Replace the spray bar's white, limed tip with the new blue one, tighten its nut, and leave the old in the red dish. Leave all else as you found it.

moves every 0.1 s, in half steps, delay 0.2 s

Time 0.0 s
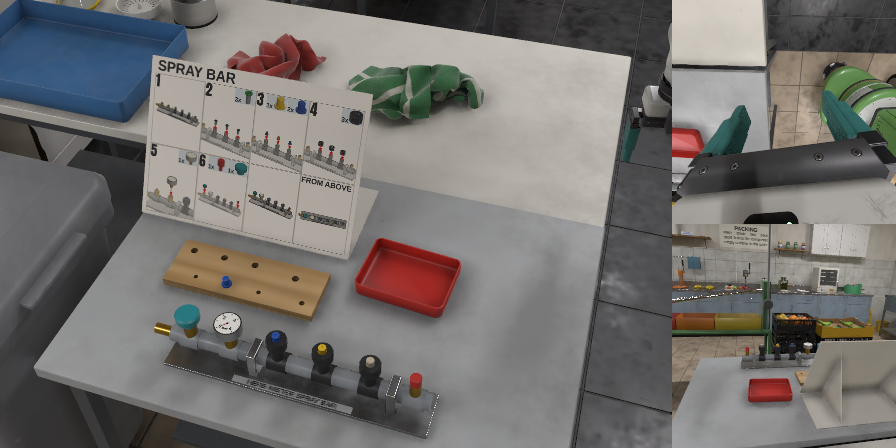C546 R624736507499600501599501485094e698700468

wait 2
R493500502501502502500
R486500504503504505500
R477502508505508506500e492502506
R466502511506510508500e489504507
R456502514507512512500e487504509
R447500518508516517500e485506510
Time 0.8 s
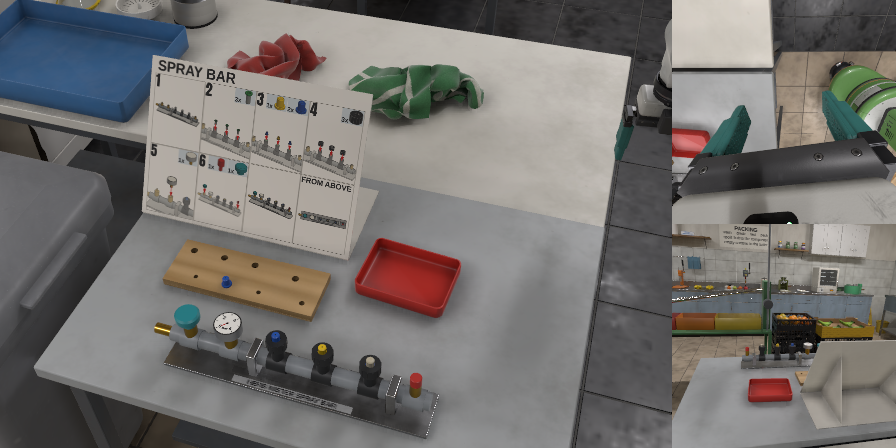C546 R620736509496600503598504481094e697701469

R436498519509518519500e482508511
R426498518510520524500e478512512
R417496519510522528500e476514512
R409490519509524532500e471516512
R399484516508524536500e466514515
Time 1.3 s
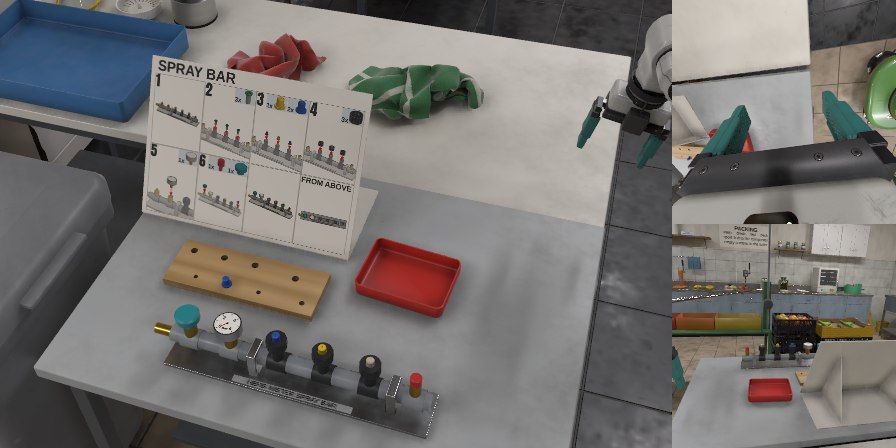C546 R606736513482598512593521468094e692702472

R390480511507524540500e464518514
R383474507504524543500e460520515
R377468499500522548500e456520514
R373460492497520551500e455524512
R370452480492518554500e453524511
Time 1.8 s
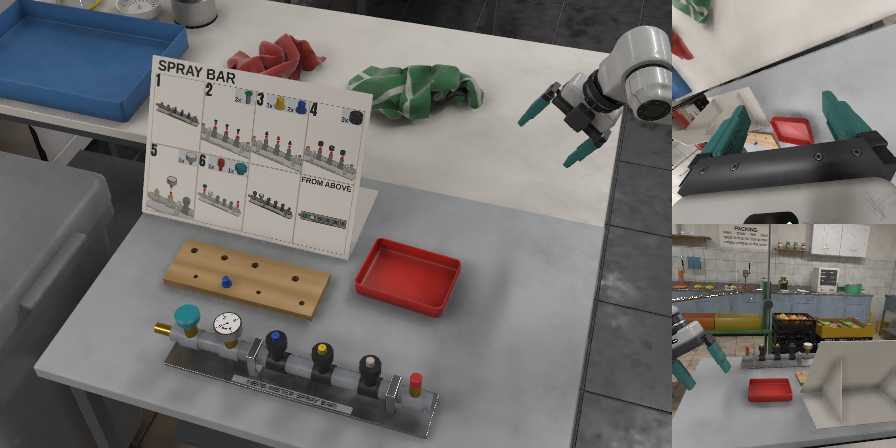C546 R575731517452584525568554450094e682706476

R368446467487514557500e449522512
R368438453484508560500e447524509
R371430437479502563500e446526507
R378424420473496563500e444526504
R385420401469488562500e441528501
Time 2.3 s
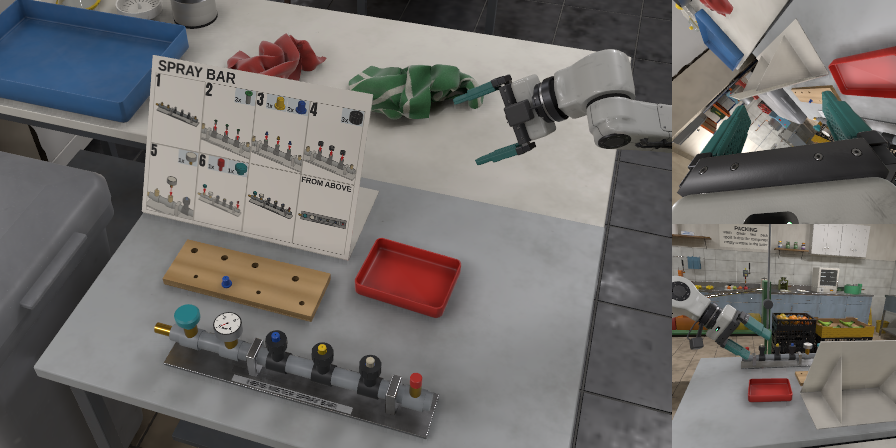C546 R543719510423558527532571438094e669711480

R397412384468480559500e437526500
R411404369472470559500e437522500
R431392361485462556500e439516501
R455388362504460551500e443502504
R479390367524462545500e450488508
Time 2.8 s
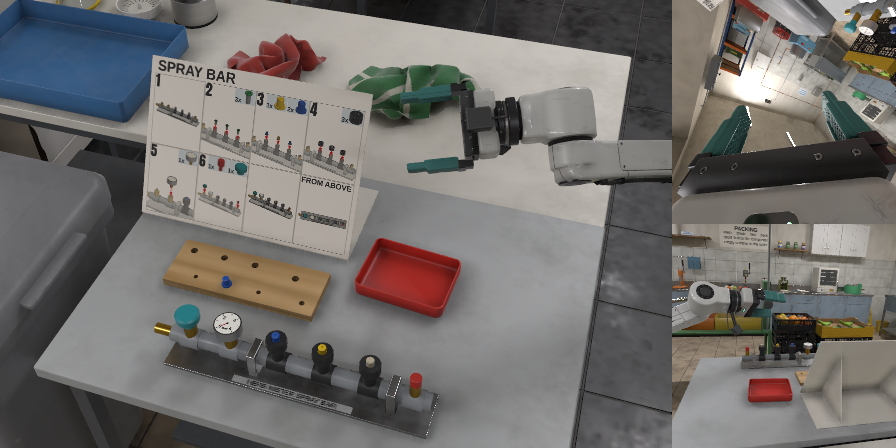C546 R512694479400508501504561420094e653717481

R496404372540464541500e455482510
R506420373551464538500e457478510
R515442367554464535500e457474510
R522464363555464531500e455472510
R525494366560464524500e456474508
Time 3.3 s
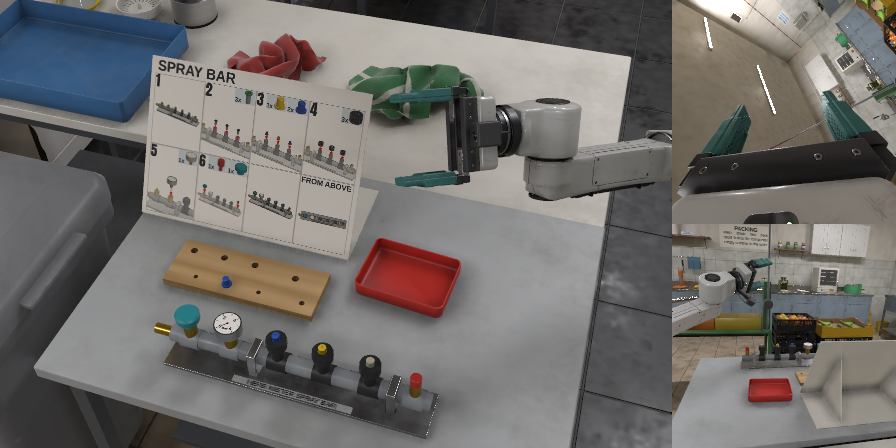C546 R508671448407479468503580440094e639714483

R528516371561464520500e455474505
R527536381562466516500e457472504
R527554393561468512500e458472502
R524570411562470510500e460470503
R519582428563474506500e458472500
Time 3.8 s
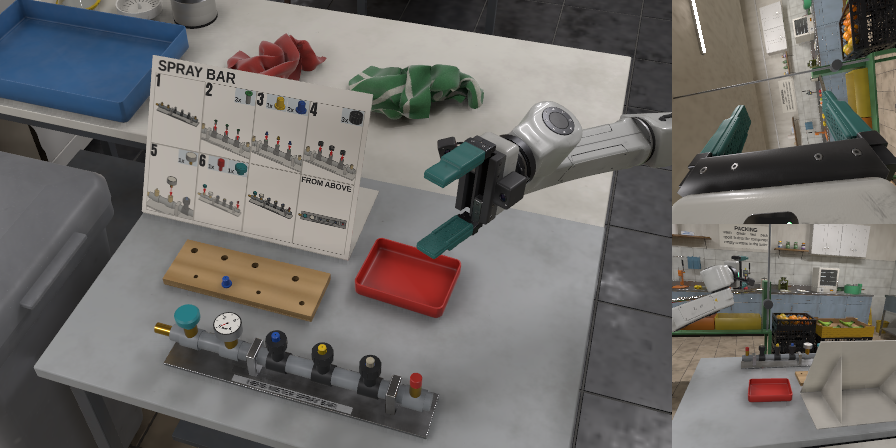C546 R515670413428489431495599489094e628706485

R514588446563478504500e457474498
R506592464562482502500e461472499
R501592484561486499500e459470496
R494586498559490499500e460472494
R490580514557494498500e466472496
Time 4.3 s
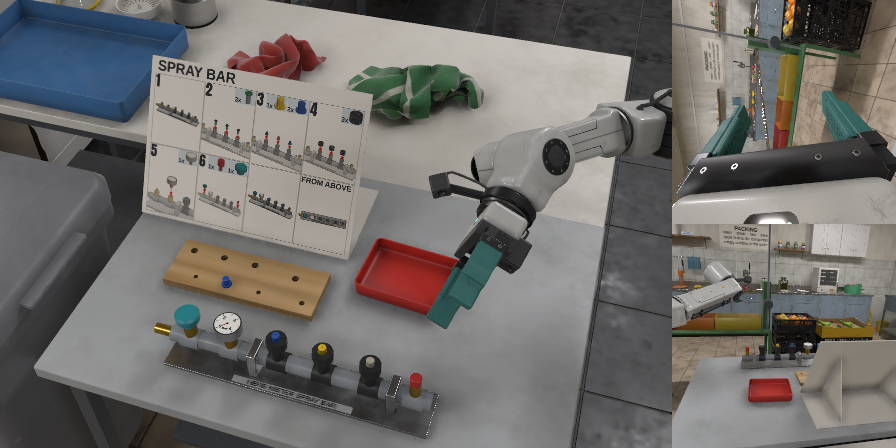C546 R519695395446533423486587548094e617700485

R484574525554498499500e466474494
R480562534552500501500e465472492
R476552539548502500500e469476493
R476542545544506500500e471478491
R476534547542508500500e473480492
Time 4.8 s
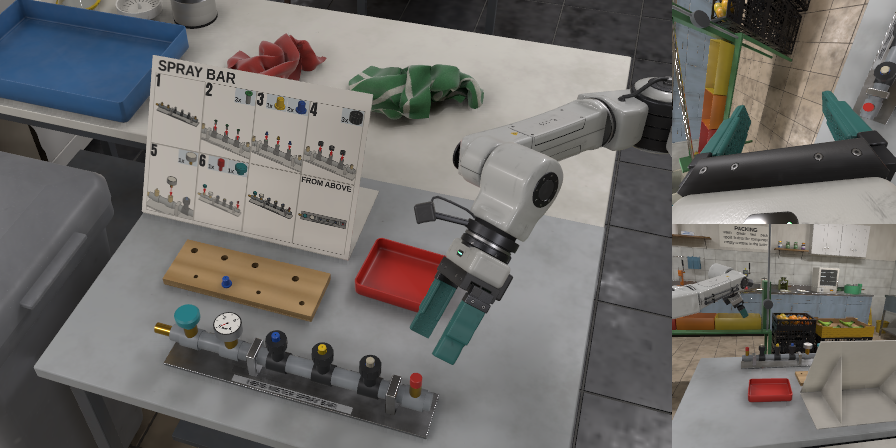C546 R516713399449565444484557581094e608693484

R474526545539508501500e473478492
R475518543535508502500e477480493
R477512543530508503500e479484492
R480506540526508504500e485490494
R482502534522508504500e487490494
